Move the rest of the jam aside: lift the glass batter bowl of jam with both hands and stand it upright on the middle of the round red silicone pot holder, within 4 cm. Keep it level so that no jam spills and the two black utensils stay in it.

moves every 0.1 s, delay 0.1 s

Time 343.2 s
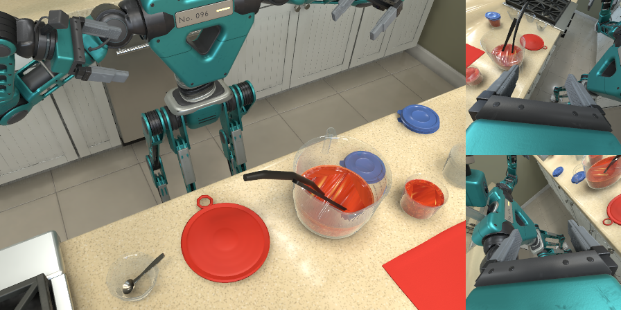C548 R448617420579546540523538410094e371653424 L571621452436549441431496572094e602642540

hold
R503502499500501500500 L501502498
R508505497500503501500 L502504495501499500500
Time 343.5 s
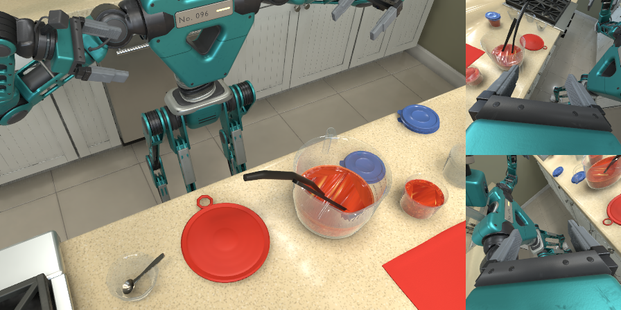C548 R448618420580546539522538410094e371653424 L571621452436549442431496572094e602642540

R515509494501505502500 L503507491502499499500
R522513492501506503500 L504510487502498499500
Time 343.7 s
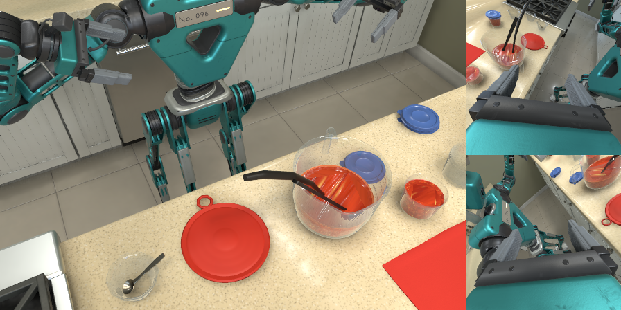C548 R452620419580547536518539410094e371653425 L572623450436551442431495572094e602640540

R530517489502509503500 L506514482503497499500
R537520486502512504500 L508517478503497498500e504497489
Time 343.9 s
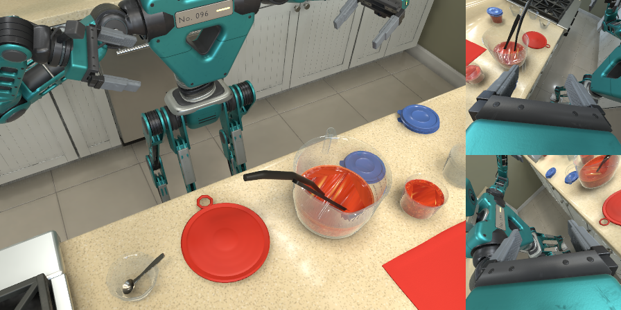C548 R458623417581549532511540409094e370650425 L573626446438552442429494570094e603636540

R533519487502511504500 L508515480503497499500e504510482
R524513490501508503500 L505511485503498499500e503510484
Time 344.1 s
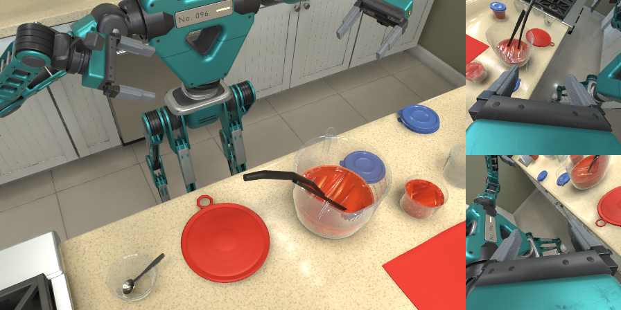C548 R466628414582551526502542409094e369645425 L575629441440554442427493568094e604638536

R518508493500507502500 L503507489502498499500
R516507494501506501500 L503506490501498499500
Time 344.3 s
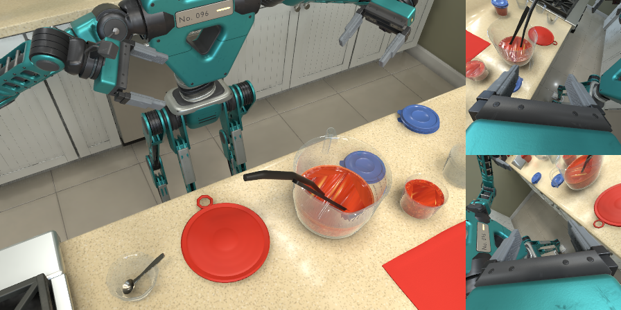C548 R470630412582553522497542409094e367640425 L576631439441556442427492567094e604640533

R515508493501506501500 L503507490501499499500
R515508493501506502500e504493492 L503507489502499499500
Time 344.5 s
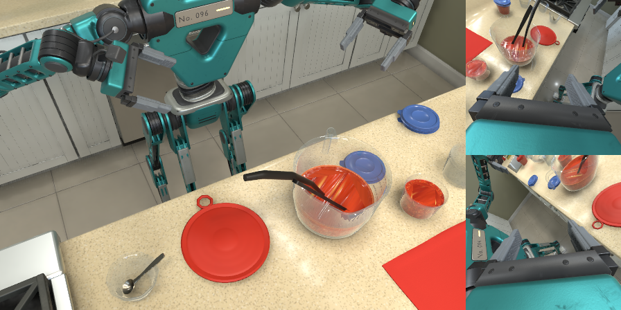C548 R473632411582553519493543410094e366634425 L576633436442557442426492567094e605641530

R522511491501508503500e520520475 L504508486503498499500
R532514487502511504500e531528465 L506511480503497499500
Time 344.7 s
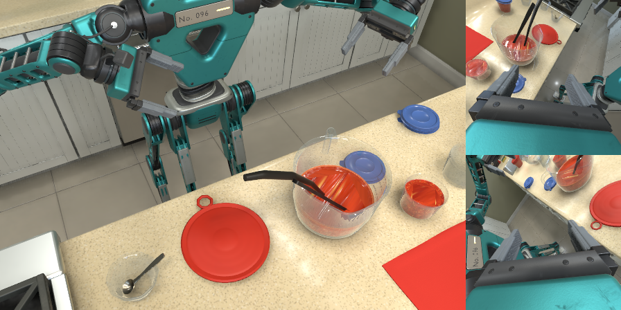C548 R478634409582555515487544411094e370638420 L577634434443559442425491566094e605643526

R537516485502514505500e538522464 L508513476504496498500
R540517485502516506500 L508514474505496498500
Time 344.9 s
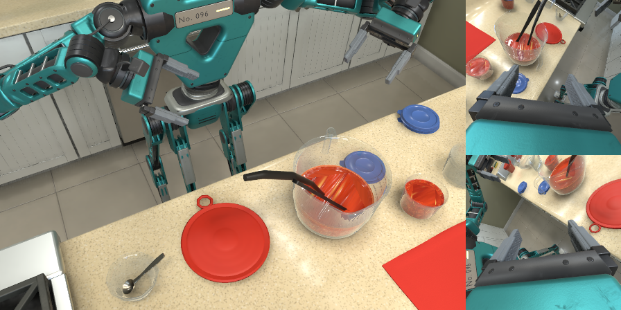C548 R486638406581558507476544414094e379643411 L579637428445561443423490563094e605645521

R541517484503517506497 L508513472505496498497
R541516484503518506500 L508512471505495498500
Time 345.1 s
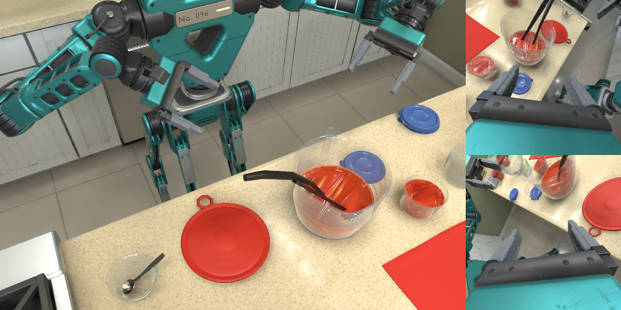C548 R493641404579561501466545417094e384645407 L580640424447563444422489561094e605645517

R540514485503518506496 L507510472505495497496
R537511486503518506500 L507508473505495497500
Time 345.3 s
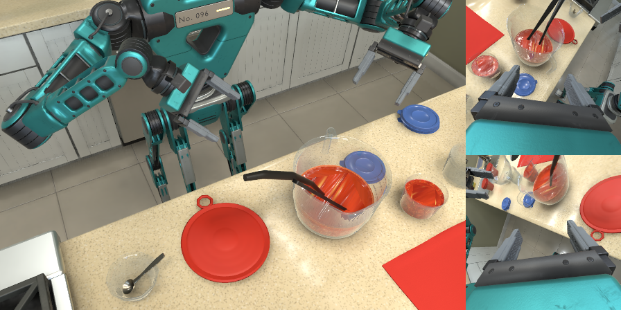C548 R505645400575566490450544425090e402647398 L582643416451568445419488557090e604646507

R535508487503518507500 L506506474506495498500
R533506488503518507500 L505505475506495498500
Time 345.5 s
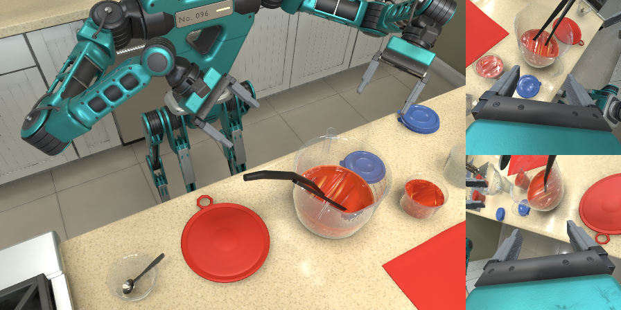C548 R513647397569570482439543434090e413646394 L584644410454571446417487554090e604645501

R531505489503518506496 L505503475505495497496
R528502491503518506500 L505501476505496497500
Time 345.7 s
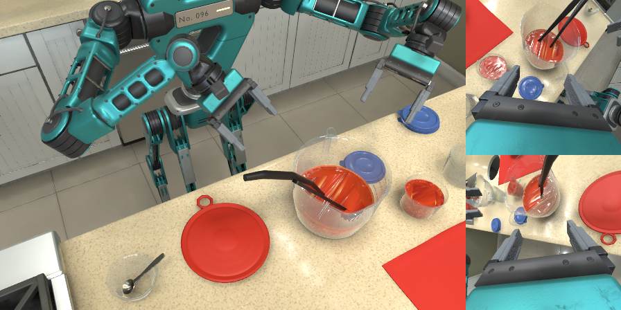C548 R520648394562574474428541444086e425644392 L585645404458574448414486550086e602644495

R526500493503518507497 L504500477505496498497
R525498495503518507500 L503499478505495498500
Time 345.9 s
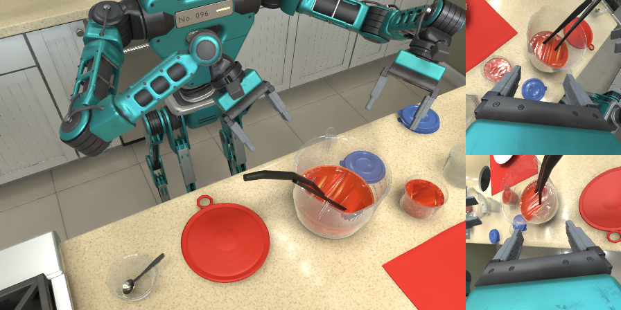C548 R526648393554578468419538456083e435641391 L586645399460577450413485547083e601641489

R523496496503517506497 L502497478505495497497
R520495497503517506500e539478505 L502496479505495497500
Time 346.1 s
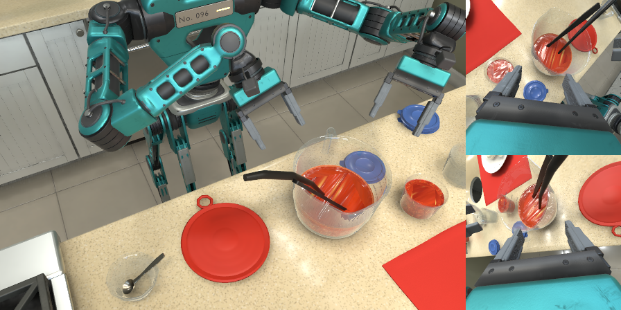C548 R532647392545581463412535468080e445637392 L587644394464580452411485543080e599638483

R518494499503517506496e534469506 L501496480505495497496
R515493500502517506500 L500496482505496498500
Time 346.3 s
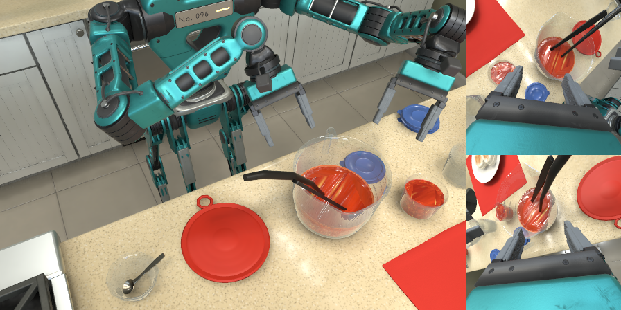C548 R536646392536584459407531481076e453631393 L587644389467582454409485539076e596635478

R512493501502517506494 L499496483505496498494
R509494501503517506500e519461510 L499498483505495497500
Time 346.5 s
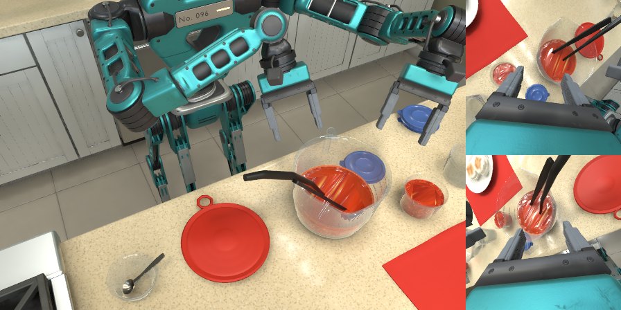C548 R539644392526586456404526494070e460626396 L587643385469585457408485535070e594632473

R505496500503516506495e514459510 L498500485505496497495
R499498500502514505500e511475509 L497502489505496498500
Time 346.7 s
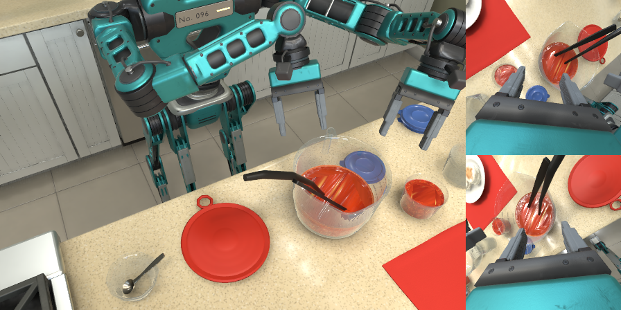C548 R540643392516588455403521507065e463616398 L586643382473587459406486532065e591629469

R497502500502512504497e508485507 L498504491504497498497
R495504499502510504500 L498506492503498499500
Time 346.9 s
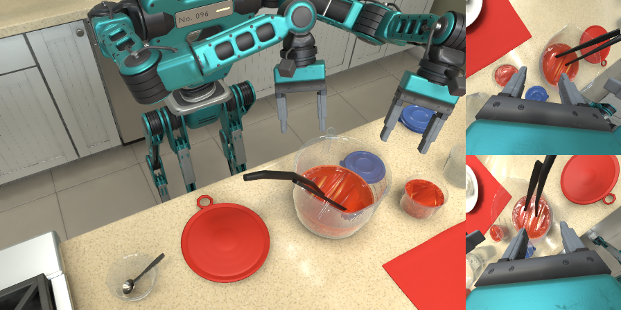C548 R539643392510589455403519515062e464615399 L586643380474588461405485529062e590628467

R494506499502507503500e502494502 L498507494502498499500
R495506499501505502500e499494501 L498505496501498499500
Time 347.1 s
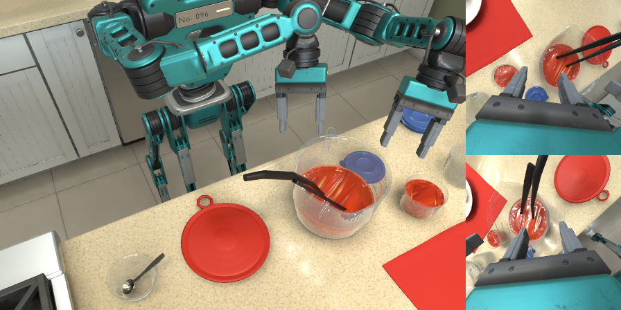C548 R538645392504590457404515523062e466612400 L585645378476590463405486527062e587627465

R496504498500503501500e498495500 L499504498
R498502499
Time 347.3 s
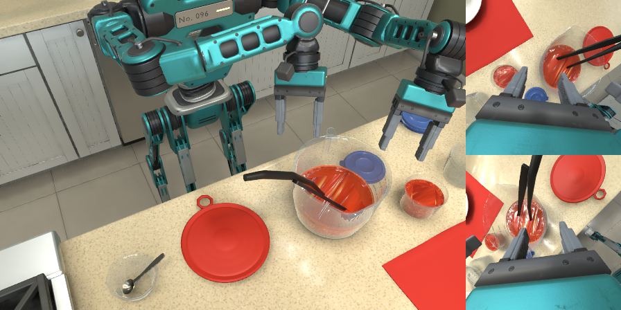C548 R537646391502590457404514526062e465611400 L585646378477590463405486526062e587627464

R499501500500501500497 L500501500500500500497
R500501500501500500497 L499500500500500500497
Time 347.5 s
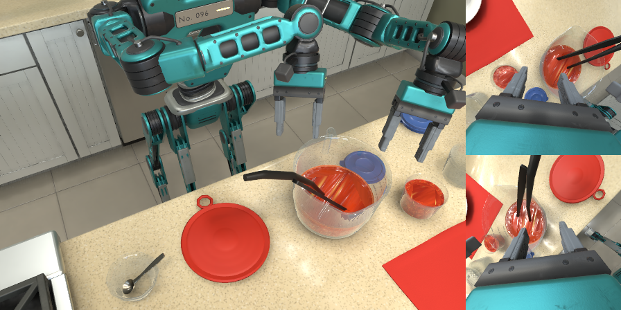C548 R537646391501590457405514526059e465611400 L585646378477590463405486526062e587627464

L500500500500500500497
R500499500500500500500
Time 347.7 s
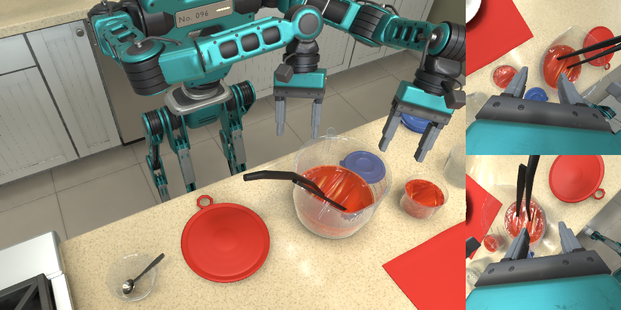C548 R537646391502590457404514526059e465611400 L585646378477590463405486526059e587627464

hold
hold
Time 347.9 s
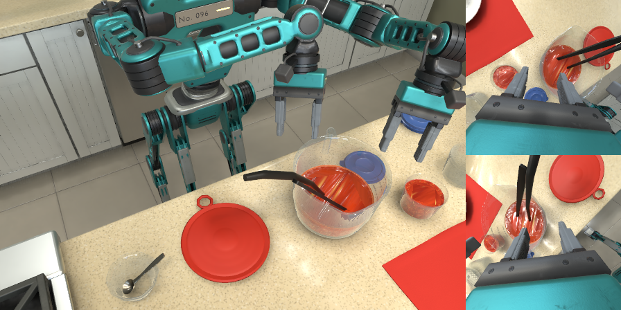C548 R537646391501590457404514526059e465611400 L585646378477590463405486526059e587627464

R500501500
R500503499 L499502499
R500506497500500500497e498497500 L498506497500500500497
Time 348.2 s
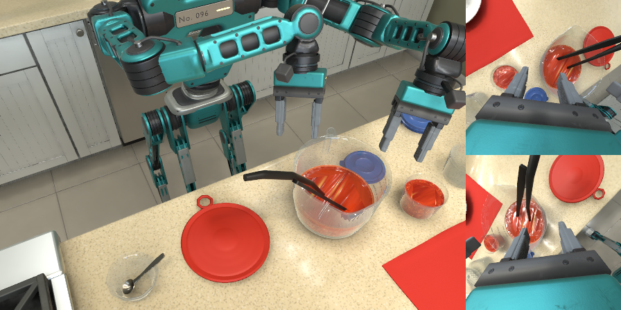C548 R537646391501590457404514526059e465611400 L585646378477590463405486526059e587628464

R500511493e496493500 L496512495
R500516491500500500491e495496499 L496516493
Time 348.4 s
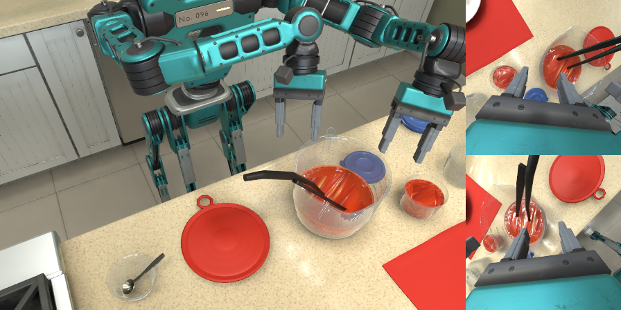C548 R537647391501590457404514526057e465610400 L585647377477590463405486526059e587628464

R500520489 L495520491500499500500
R500522489500500500491 L494522490
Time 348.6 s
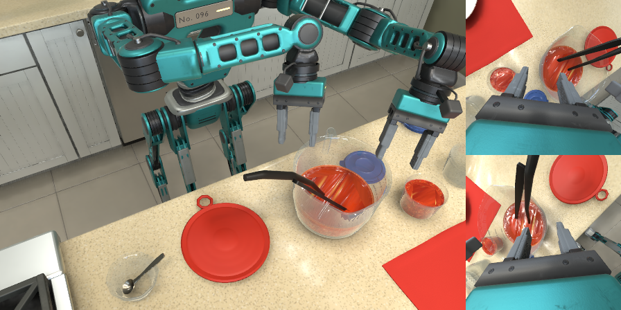C548 R537652388501590457404514526048e464610399 L584652375477590463405486526059e586631463

R500522489 L494521490
R500519491500500499494 L495518492500500500478
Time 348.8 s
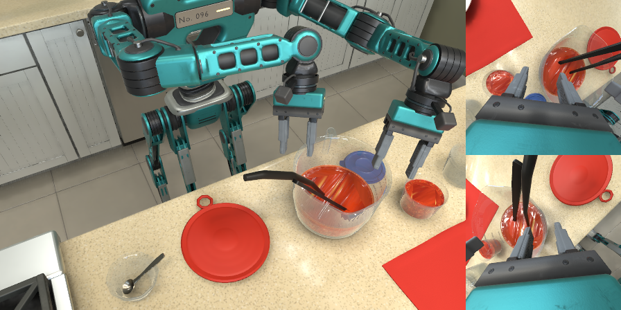C548 R537657385501590457404514526039e463613399 L582657373477590463404486525056e584633462

R500515493 L496515494
R500512494500500500500 L497512495500500500484
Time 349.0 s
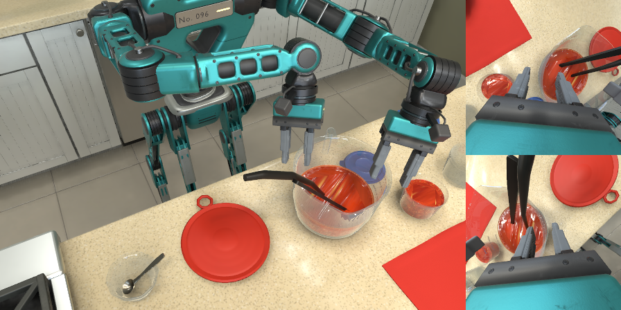C548 R537661384502590457405514526034e463615398 L581661371477590463404486525043e583634461

R500508496 L498508497
R500505498 L499505498
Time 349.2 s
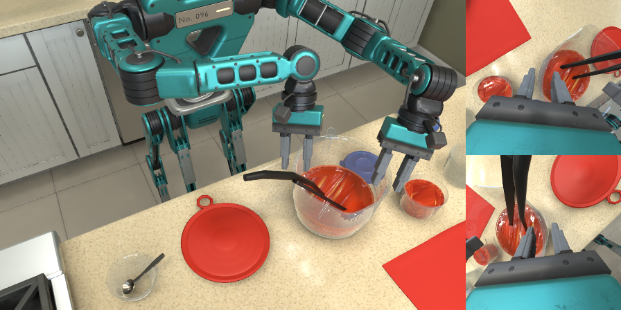C548 R537664382502590457405514526034e463616398 L581663370477590463404486525031e583635461

R500502499
R500501499500500500497
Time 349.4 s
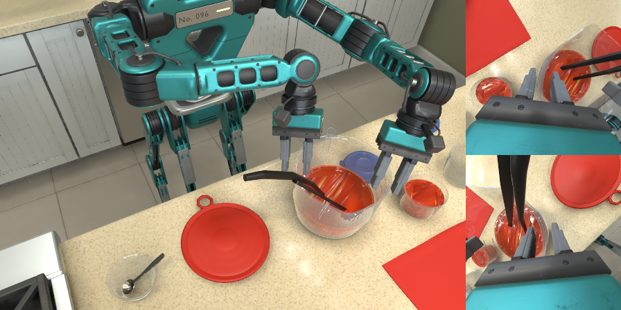C548 R537664382502590457405514526034e463616398 L580664370477590463404486526031e583635460

R500500500500500500466 L500500500500500500469
R500500500
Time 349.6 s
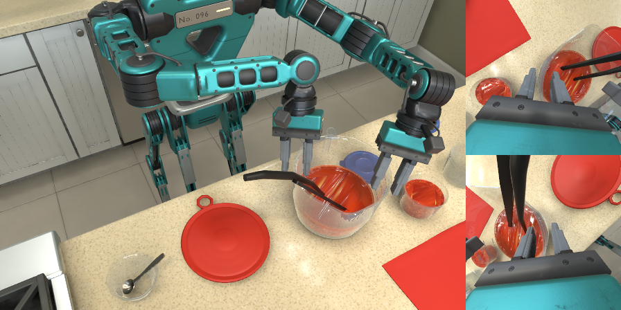C548 R537665382502590457405514526034e463616398 L580664370477590463404486526027e583635460

hold
hold
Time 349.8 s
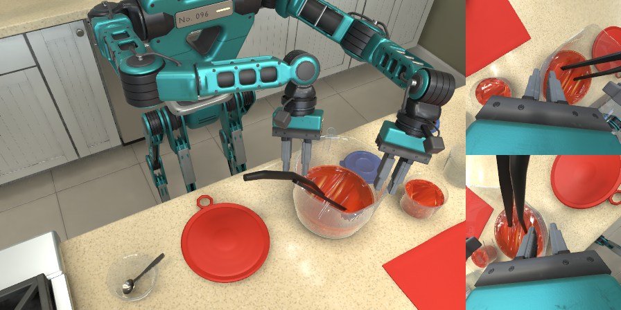C548 R537664382502590457405514526019e463616398 L581664370477590463404486525010e583635460

hold
hold
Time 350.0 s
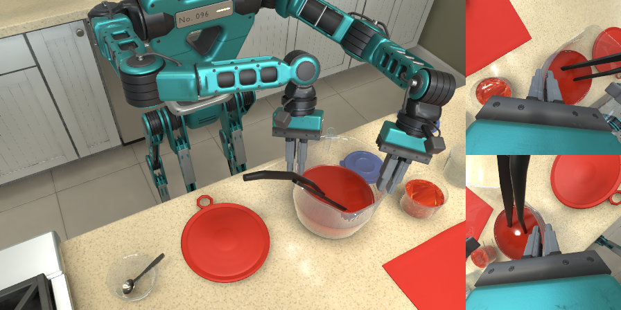C548 R537665382501590457405514526011e463616398 L581664370477590463404486525009e583635461

hold
R501498500 L498498500
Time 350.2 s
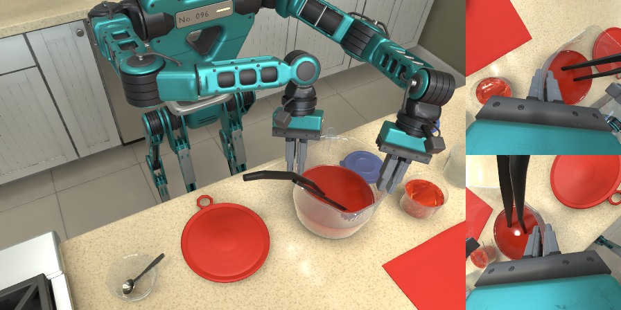C548 R537665382501590457405514526010e463616398 L581664370478590463404486524009e583635461

R501496500 L498496501
R501491500 L497492501
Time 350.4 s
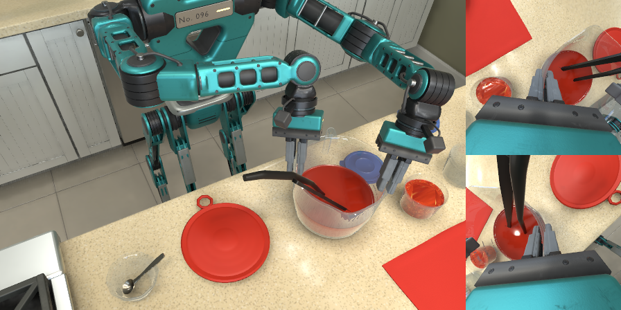C548 R537665382501590457404513527010e463616398 L581664370478590463404486524009e583635461

R500486500 L495486501
R497480500 L492480501
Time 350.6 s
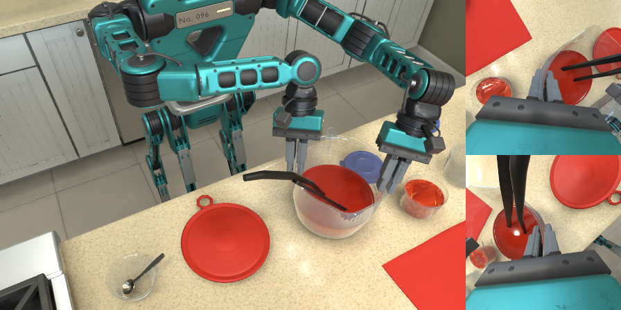C548 R537664382500591458404512527010e463616398 L581664370478590464404486524009e583634460

R495476501 L489475502
R494478501 L489477502
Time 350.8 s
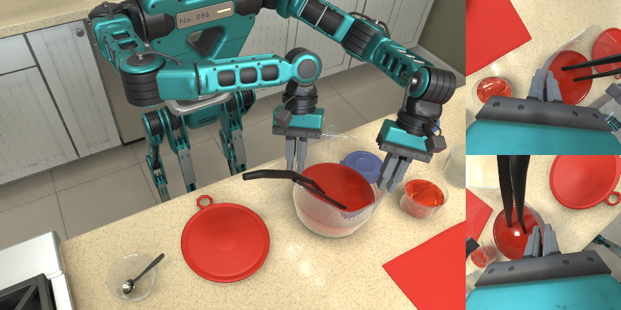C548 R536661382500591458404512527010e462614398 L580661370478591464404486524009e582633460

R495481501 L490481502
R496485500 L491484501
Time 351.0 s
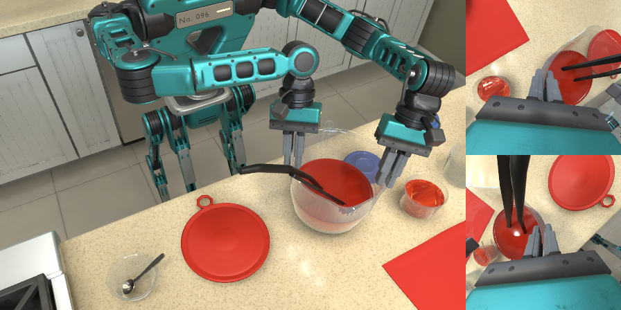C548 R534658382500591458404512527010e460613397 L578658370478591464404486524009e582632460

R497487500 L492487501
L494489502
